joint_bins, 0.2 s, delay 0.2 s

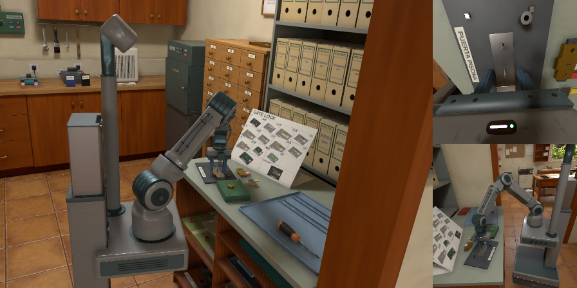R joints -20 43 45 97 -36 55 -13, 402 412 22, 0 0 -100, 100 1 0, 50. Torso joints 391. Base. Camera -33 -1119 750, 25 91 -35, 97 -24 7

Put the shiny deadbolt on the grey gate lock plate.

129 126 129 127 130 130 127 127 128 128 128 128
